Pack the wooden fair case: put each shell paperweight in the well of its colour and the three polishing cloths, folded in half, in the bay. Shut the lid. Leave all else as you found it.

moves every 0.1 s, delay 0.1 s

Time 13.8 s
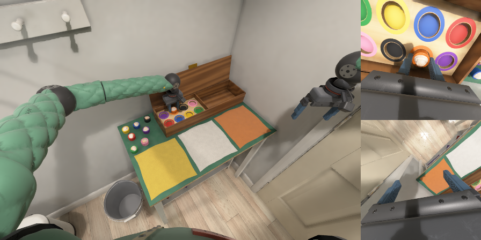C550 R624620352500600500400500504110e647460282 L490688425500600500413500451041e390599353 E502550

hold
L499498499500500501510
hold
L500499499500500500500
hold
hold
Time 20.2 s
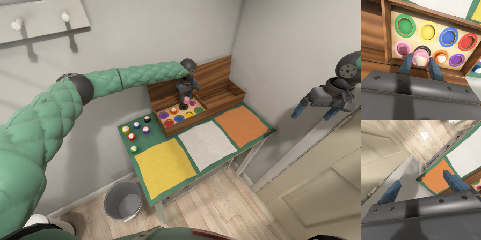C550 R624620352500600500400500504110e646460282 L513672435499600499413499451041e414593362 E502550

L519513518
L509520510
L502522504
L499519500501500499500
L498513499
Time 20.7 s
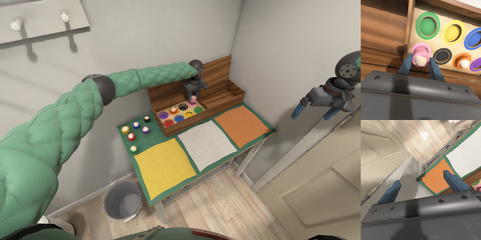C550 R623620352500600500400500504110e646460282 L521681442500600500413499451041e425597362 E502550

hold
hold
hold
hold
hold
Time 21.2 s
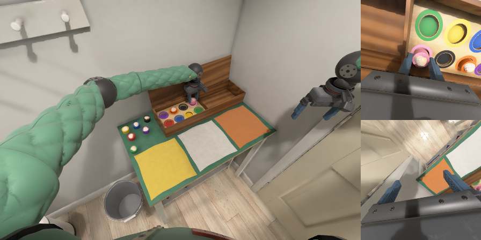C550 R624620352500600500400500504110e646460282 L521684443500600500413500451041e426598362 E502550

hold
hold
L499498498
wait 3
L498499498
L498500498
L498503498
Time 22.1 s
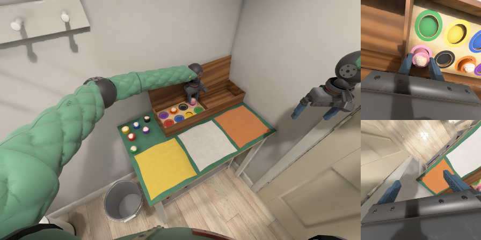C550 R624620352500600500400500504110e646460282 L520684442500600500413500451041e425598362 E502550

L499506498
L499506499
L499503499
L499501498
hold
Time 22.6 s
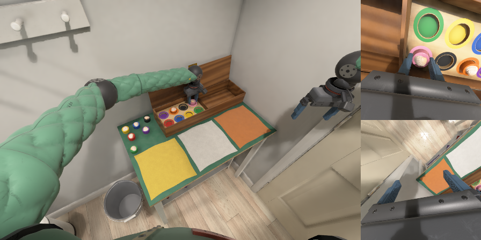C550 R624620352500600500400500504110e646460282 L520687442500600500413500451041e426600362 E502550

hold
hold
L500498499500499500510
hold
hold
hold
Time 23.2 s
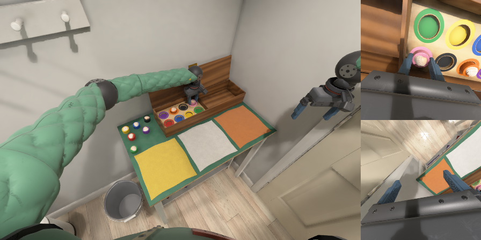C550 R624620352500600500400500504110e646460282 L520687442500600500413500450051e426600362 E502550

L499494499
L498487499
L496478496
L491471491
L481473483
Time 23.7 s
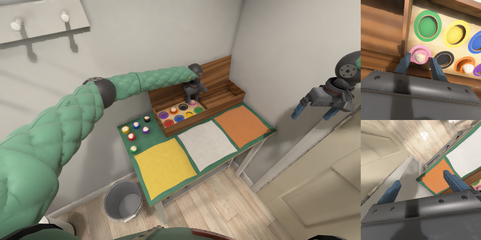C550 R624620352500600500400500504110e646460282 L519681441500600500413500450051e421596362 E502550

L470486472
L462496465
L460499462
L460499462
L461500462
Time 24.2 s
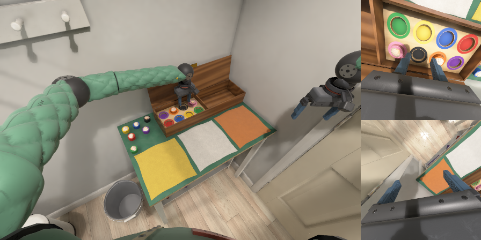C550 R624620352500600500400500504110e647460282 L503676425500600501413500450051e395594356 E502550

L461500462
L460500462
L460499462
L460500462
L460500462
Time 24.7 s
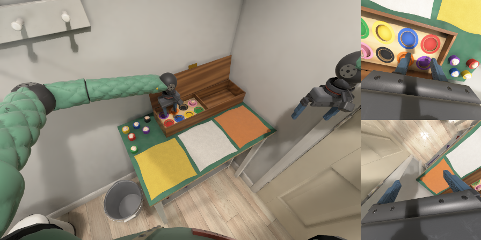C550 R624620352500600500400500504110e647461282 L482676405500600501413500450051e370593345 E502550

L461500463
L461499462
L461499462
L461499462
L460500462
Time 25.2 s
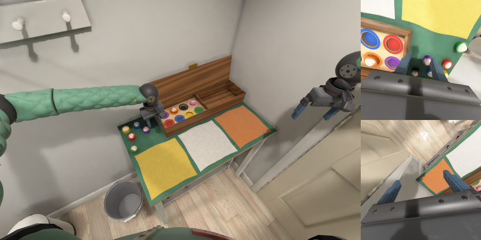C550 R624620352500600500400500504110e648461282 L461676386500600500413500450051e349590329 E502550

L461500463
L461500463
L466505467
L472514473
L481522481
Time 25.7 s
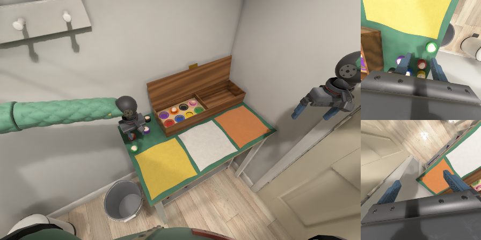C550 R625620352500600500400500504110e648461283 L442678368500600500413500450051e333587311 E502550

L489528490
L495532496
L499532498e509512506
L500528499
L501521499
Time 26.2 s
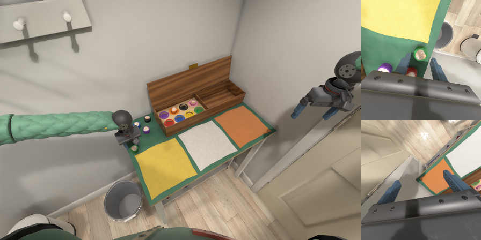C550 R625621353500600500400500504110e648461283 L437695364500600500413500450051e334593310 E502550

L500514498
hold
hold
hold
hold
hold
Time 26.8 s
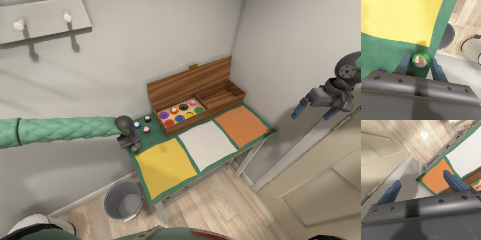C550 R625621353500600500400500504110e648461283 L437700364500600500413500450051e334595310 E502550

L500499499
L501500499
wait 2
L500498500
hold
L500499499500500500485
hold
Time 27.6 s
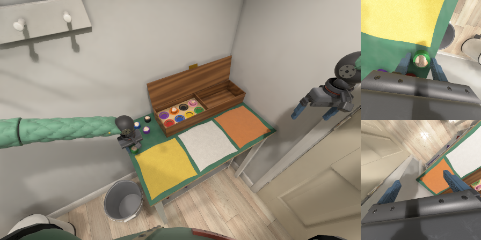C550 R625621353500600500400500504110e648461283 L438700364500600500413500450051e335595310 E502550

hold
hold
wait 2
L500497499500500500494
L500491499
L500483500
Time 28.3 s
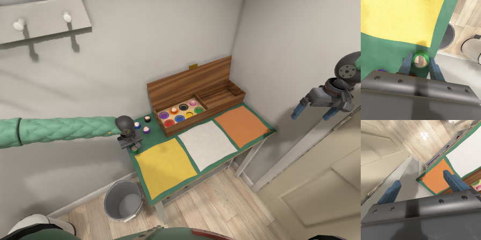C550 R625621353500600500400500504110e648461283 L438699364500600500413500450041e334594310 E502550

L500471499
L500460499
L502452500
L506452503
L519463512
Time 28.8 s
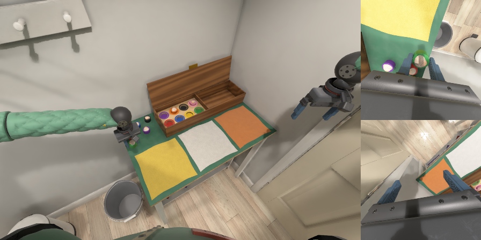C550 R625621352500600500400500504110e648461283 L439680364500600500413500450041e331587310 E502550

L533476522e525500535
L541489527
L543495529
L544498529
L543498528
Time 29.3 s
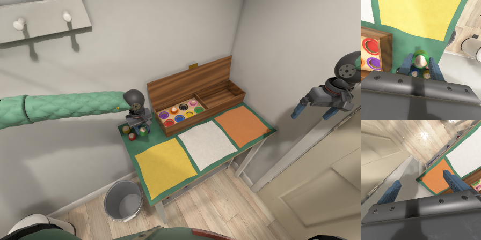C550 R625621353500600500400500504110e648461283 L458672377500600499413499450041e348589328 E502550

L542498527
L544498528
L543498528
L542498529501501500500
L543499529
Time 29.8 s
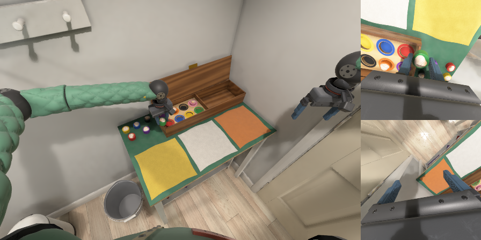C550 R624620352500600500400500504110e648461283 L481671393500600499413499450041e370594345 E502550

L542499529
L541498528
L542497527
L543498528
L541498528
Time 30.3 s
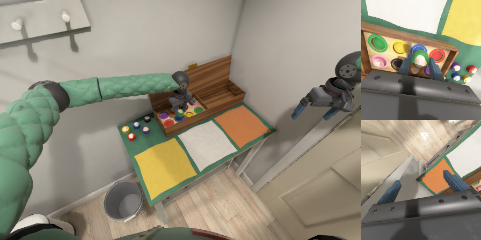C550 R624620352500600500400500504110e647460282 L505672409499600499413499451041e395595356 E502550

L542498529
L541498528
L535503524
L528509519
L516517511
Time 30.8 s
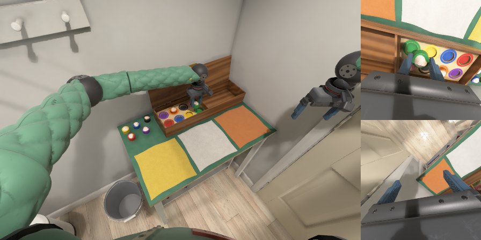C550 R624620352500600500400500504110e646460282 L527673424499600499413499451041e419596362 E502550

L507522504
L500522501
L499517500
L499509499
hold
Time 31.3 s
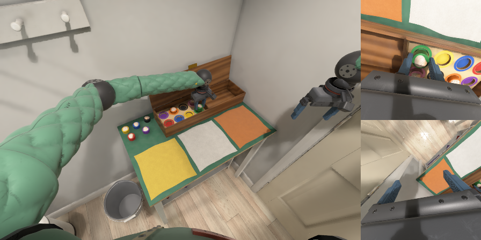C550 R624620352500600500400500504110e646460282 L530684426500600500413500451041e424601361 E502550

hold
hold
hold
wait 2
L498498498
L497498498
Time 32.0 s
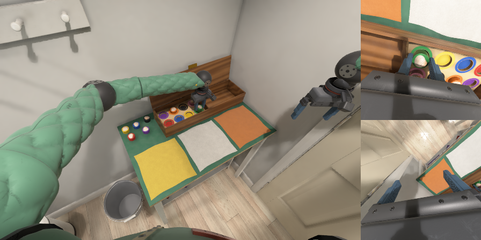C550 R624620352500600500400500504110e646460282 L530684426500600500413500451041e424601361 E502550

hold
hold
hold
L499499499
L499500499
L499503499
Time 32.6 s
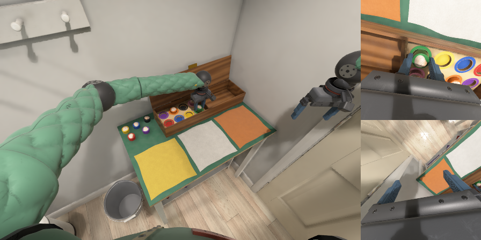C550 R624620352500600500400500504110e646460282 L529685426500600500413500451041e424601361 E502550

L499506499
L499505499
L499503499
hold
hold
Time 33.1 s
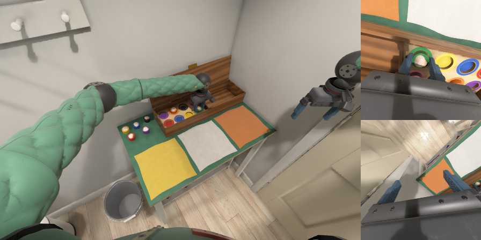C550 R624620352500600500400500504110e646460282 L529688426500600500413500451041e424602360 E502550

hold
L499498499500500500510
hold
hold
hold
L499495499
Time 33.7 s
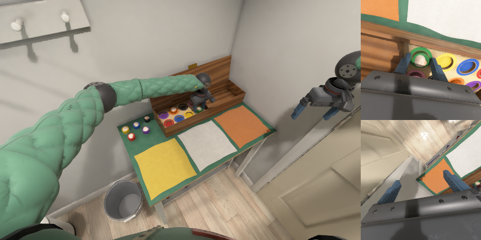C550 R624620352500600500400500504110e646460282 L529688426500600500413500451051e424602361 E502550

L499488499
L496479498
L491471496
L480473491
L465484486
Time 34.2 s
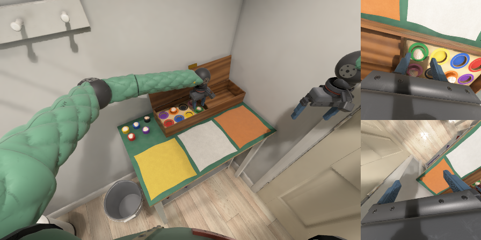C550 R623620352500600500400500504110e646460282 L525677424500600500413500451051e417597361 E502550

L454493483
L450497482
L451499481
L451500481
L452499481
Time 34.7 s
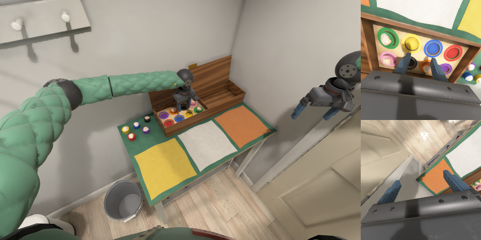C550 R624620352500600500400500504110e647460282 L500676415500600500413500451051e392595355 E502550

L452499481
L451499481
L451499481
L452499482
L451499481
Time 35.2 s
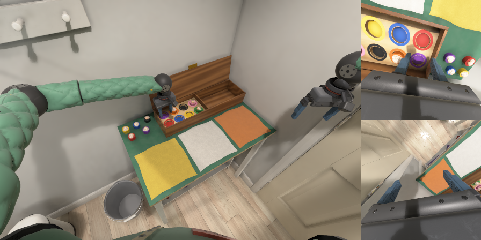C550 R624620352500600500400500504110e647461282 L474676406500600500413500451051e367592343 E502550

L453500481
L452501482
L458506484
L469515488
L479524491
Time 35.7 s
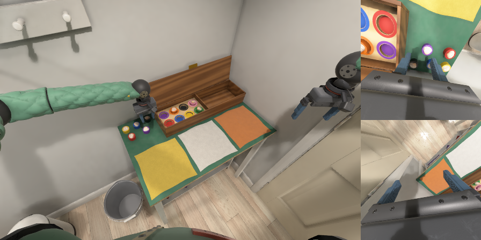C550 R625620352500600500400500504110e648461283 L452680398500600500413500451051e350591330 E502550

L489528496
L495530498
L499531498
L500527499
L500521498
